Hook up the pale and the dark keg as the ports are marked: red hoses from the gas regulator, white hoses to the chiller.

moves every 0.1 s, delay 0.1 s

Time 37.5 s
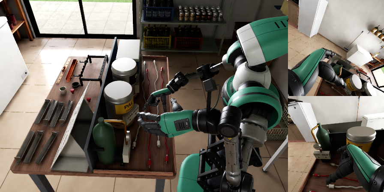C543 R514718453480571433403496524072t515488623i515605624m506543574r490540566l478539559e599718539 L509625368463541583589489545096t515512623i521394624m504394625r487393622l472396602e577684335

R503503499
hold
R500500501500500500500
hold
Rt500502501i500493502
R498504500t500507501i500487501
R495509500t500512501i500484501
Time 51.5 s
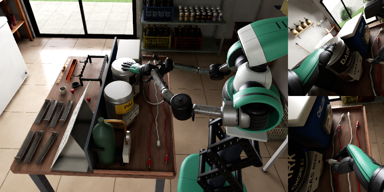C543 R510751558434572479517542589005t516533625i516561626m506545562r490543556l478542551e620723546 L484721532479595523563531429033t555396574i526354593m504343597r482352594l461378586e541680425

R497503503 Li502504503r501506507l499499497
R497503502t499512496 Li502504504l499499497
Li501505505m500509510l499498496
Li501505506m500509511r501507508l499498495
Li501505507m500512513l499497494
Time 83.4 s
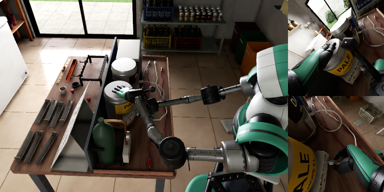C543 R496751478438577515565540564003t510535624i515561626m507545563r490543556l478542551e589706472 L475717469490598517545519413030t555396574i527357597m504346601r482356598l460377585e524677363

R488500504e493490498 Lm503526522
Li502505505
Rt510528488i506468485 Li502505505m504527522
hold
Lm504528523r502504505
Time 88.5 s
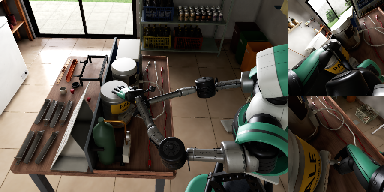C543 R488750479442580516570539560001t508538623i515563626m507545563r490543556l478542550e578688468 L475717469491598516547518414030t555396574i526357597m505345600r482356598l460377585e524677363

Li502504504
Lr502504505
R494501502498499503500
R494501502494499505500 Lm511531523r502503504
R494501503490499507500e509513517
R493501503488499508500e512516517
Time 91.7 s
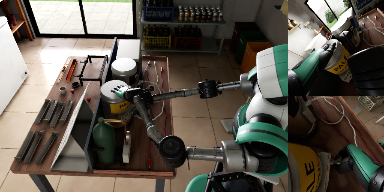C543 R487750479433574506565555552003t511536623i515563626m507545563r490543556l478542550e584698475 L474716469491598516545518413028t555396574i529359599m508348604r484357600l460377585e524677365

Rt504513495i503482494m500500499 Li498499499m503526520r498500500
Rt502507498i501491498 Li498499499r498500499
Rt500501500i500499500m500500501 Li499498498m502525519r498500500
Rt499500500i500501500m500500501 Lm501525519
Rt500499500i500501500 Lm501524519r500498498
Rt500499499i500501499 Lm501524519
Rt501498500i500502500 Lm501524519
Rt502491500i500507499m500500502r500498504l500498503 Lm500523519
Rt503486501i500513499m500499507l500499503
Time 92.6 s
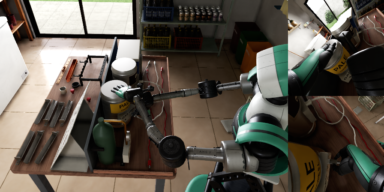C543 R487750478433574505565556552008t511533623i515567626m507545563r490543556l478542550e584698475 L474716469491598516544518412029t555396574i527357597m506348603r482356598l460377585e524677365

Rt503486501i500510499m500500506r500498507l501498506 Lm500523519
Ri500505500m500500506l500499503 Lm500523519
Rt502496500m499499505l501498503
Rt501498500i500499500r500500502l500499503
Rt501499500m500499503r500500502 L500512499
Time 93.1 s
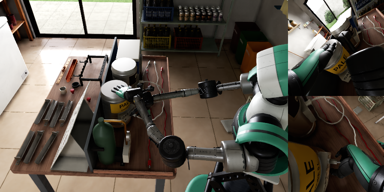C543 R487750478433574505565556552027t514518624i515577626m506544572r490541563l479539556e584698475 L474716469491598516544518412029t555396574i527357597m505347602r482356597l460377585e524677365

Rr500500502 L500507499m500523519
R501499501r500500502l500500502 L500497499
R505492500 L500485498m500521517
R513486502500499500500e511510513 L500473498m500520515
R523480506501497500500 L501463498m500513509
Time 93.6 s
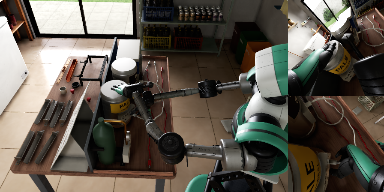C543 R488748479433574505565556552027t515517624i515576625m507543574r490541566l478539560e585699476 L474711469494599512544513411023t555396574i527357597m505359614r482356597l460377585e524675366

R535483514503495501500 L501459498500497498500m500501500
R544490524505492502500e542525537 L501462499505493497500m500482486
R548497531505489502500e551524538 L501471498508489496500m499480483
R549499533505488502500e555516540 L501480499510488496500m499484486
R548499533506488502500e556506540 L500486498510488496500m500493493
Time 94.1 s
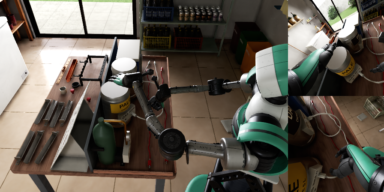C543 R509742488431572500556553564027t515517624i515576625m507543574r490541566l478539560e603709492 L475693469498598518554516418027t555396574i527357597m504351607r482356597l460377585e523668366

R549500533506489502500e558499538 L500491498509490497500m500497497e499499488
R549499532506489502500e561492535 L500492499507492498500
R549499532505489502500e563484532 L500495499505494498500
R548499532505489502500e564476529 L501498500
R548499533505489502500e565466526 L501499500501499499500
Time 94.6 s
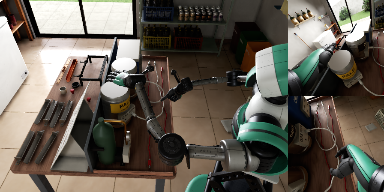C543 R535741504429570493539548578027t515517624i515576625m507543574r490541566l478539560e635707510 L474689469499595531567523430030t555396574i527357597m504347602r482356597l460377585e522667360

R548499532506488502500e564455522
R548499532506488502500e561442518
R548498532505489502500e554427513
R548498532505489502500
R545498530505489502500
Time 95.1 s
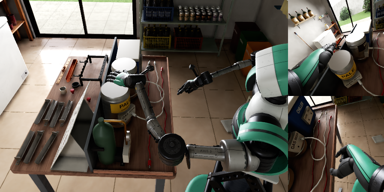C543 R560740520428568485520541589027t515517624i515576625m507543574r490541566l478539560e667681520 L475689469499595531568523430030t555396574i527357597m504347602r482356597l460377585e522668360

R541499527505490501500
R533498522504492501500
R524498516502495501500e511472490
R514499510501497500500
hold
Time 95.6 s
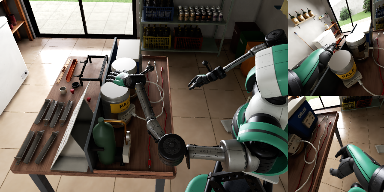C543 R578739531429567479506535594027t515517624i515576625m507543574r490541566l478539560e677649517 L474689469499595531568523430030t555396574i527357597m504347602r482356597l460377585e522668360

hold
R500500500
hold
B500499501
B500496503
B501490505
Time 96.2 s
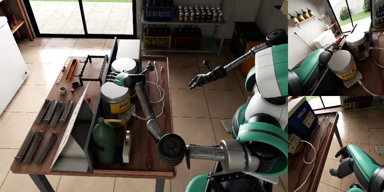C543 R579739531430568479505534594027t515517624i515576625m507543574r490541566l478539560e678648516 L474689468499595531568523430030t555396574i527357597m504347602r482356597l460377585e522668360

B502485508
B503479512
B503474515
L500500502 B503469517
B504466520
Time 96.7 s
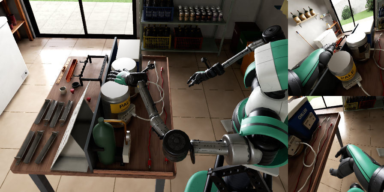C543 R577739539431568476502534594027t515517624i515576625m507543574r490541566l478539560e677648526 L475689472498595531570523433030t555396574i527357597m504347602r482356597l460377585e527668365

B505461523
B505457525
B505453527
B506450529
B507446530
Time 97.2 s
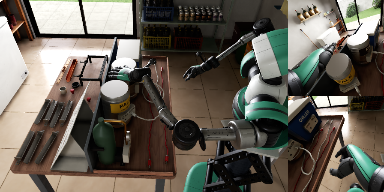C543 R572739555433568470493534594027t515517624i515576625m507543574r490541566l478539560e673648550 L477689479495595531576523439030t555396574i527357597m504347602r482356597l460377585e537668377

B507444532
B508441534
B508440535
B508438535
B508437536
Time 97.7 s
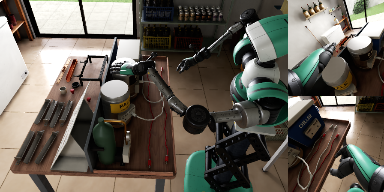C543 R563739577437568462482534592027t515517624i515576625m507543574r490541566l478539560e664648583 L478689490491595530583523449030t555396574i527357597m504347602r482356597l460377585e550668395

B509436537
B509436537
B508436536
B508437536
B508439536
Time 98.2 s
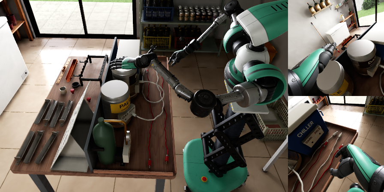C543 R550740600443568454470535589027t515517624i515576625m507543574r490541566l478539560e650648619 L477689502488595528589523461030t555396574i527357597m504347602r482356597l460377585e561668417

B508440535
B507442533
B507444532
B507447530
B507450528
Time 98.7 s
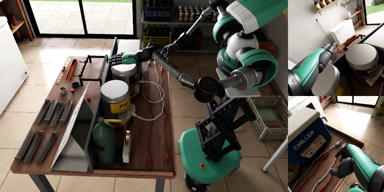C543 R536740618449568447459535584027t515517624i515576625m507543574r490541566l478539560e632648650 L475689513484595526593523472030t555396574i527357597m504347602r482356597l460377585e569668439

B506454526
B505458525
B504462522
B504466519
B503471517
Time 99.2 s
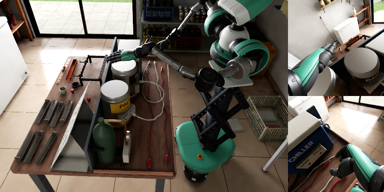C543 R524740631454568443452535580027t515517624i515576625m507543574r490541566l478539560e616648672 L473689521482595525595523480030t555396574i527357597m504347602r482356597l460377585e573668456

B503476514
B502481511
B502486508
B501491505
hold
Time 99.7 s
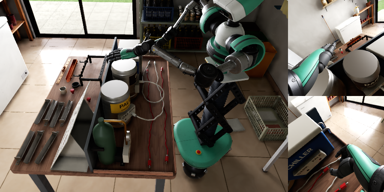C543 R517740637456568441448535578027t515517624i515576625m507543574r490541566l478539560e607648683 L471689524481595524596523484030t555396574i527357597m504347602r482356597l460377585e575668465

hold
hold
hold
hold
hold
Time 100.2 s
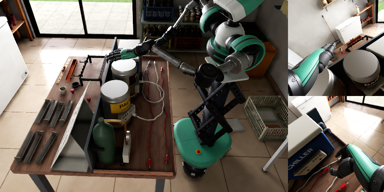C543 R517739636456568441448534578027t515517624i515576625m507543574r490541566l478539560e606648684 L471689524481595524596523485030t555396574i527357597m504347602r482356597l460377585e575668466

hold
Lt511507504i498505505m500507507r500501502
Lt523532520i494515514m499545524r501522517l501508508
Lt515562538i491524520m500591510r504574519l506540519
Lt481586546i491531521m502598472r507599484l515575502
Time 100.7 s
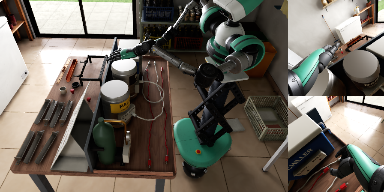C543 R517739637456568441448534578027t515517624i515576625m507543574r490541566l478539560e606648684 L471689524481595524596523484028t572412584i523365606m504372620r483367608l460381590e575668466

Lt442588532m503565450r507579455l518573469
Lt445561514i497516508m502523460r504535453l507545458
Lt468529501
Lt488512497m500501496r500501493l504500493
L501500500t494498500i500503501r500500495l502500496
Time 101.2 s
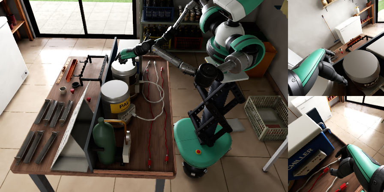C543 R517740637456568441448534578027t515517624i515576625m507543574r490541566l478539560e606648684 L471689524481595524596523484068t521509624i515394624m506456575r490460570l477461562e575668466

L506501503501500500500t495491500i500508501
L514503507t497489500i500513501
L524507511503500500500t499489500i500515501
L533510516504500500500t500489500i500513500
L540514522506500500500t500487500i500513500
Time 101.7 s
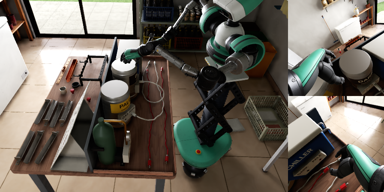C543 R517740637456568441448535578027t515517624i515576625m507543574r490541566l478539560e606648684 L478691528481594527596524485049t515498624i515410625m506457575r490460566l479461559e577669462

L543517527507500499500t500488500i500512500e515511484
L543521530507500499500t500489500i500512500
L541523531507500499500t500490500i500512500
L538525533508500499500t500491500i500505500
L536527534508500500500t500493500i500505500
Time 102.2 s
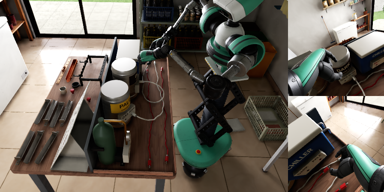C543 R517740637456568441448535578027t515517624i515576625m507543574r490541566l478539560e606648684 L500701542481591537596525489023t515481625i515428625m506457575r490460566l479461559e584677455

L533529535508500500500t500496499i500507499m500500499r500499499
L531530536509501499500t499500500i500502500r500499500
L528531537509501499500t500496499i500504499
L525532537509500500500t501487497i501511497m500500498r500500498l500499498e503530515
L523533538509500500500t500499500i499499500m500500501r500501500l500499500
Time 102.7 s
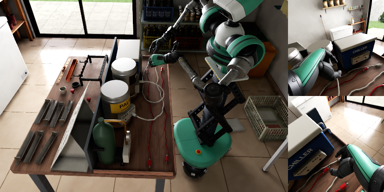C543 R517739637456568441448534578027t515517624i515576625m507543574r490541566l478539560e606648684 L517717561482584550596525492014t515475624i516433625m506457574r490459566l479461559e587691458

L521534538509500500500t500503501l500500501
L516536538509499500500i499492502r500500501
L510538538508499500500
L501539538508500500500e506530532
L494539537508500500500e505526534
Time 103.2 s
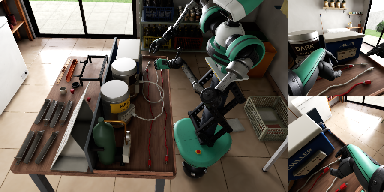C543 R517740637456568441448534578027t515517624i515576625m507543574r490541566l478539560e606648684 L526736582482576562597526497016t515475624i515432625m506457575r490460566l479461560e591710470

L488536532507500500500e504522534
L485531526506500500500e503517531
L487522517504499501500e502511523
L491513510503499501500
L494506504
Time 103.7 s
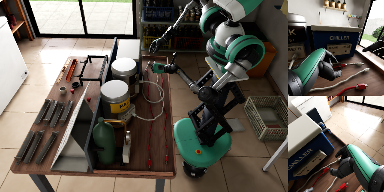C543 R517740637456568441448534578027t515517624i515576625m507543574r490541566l478539560e606648684 L521752596482569570597526500016t515475624i515431625m506457575r490460566l479461560e593720486

L497503502
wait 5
L500499499
hold
hold
hold
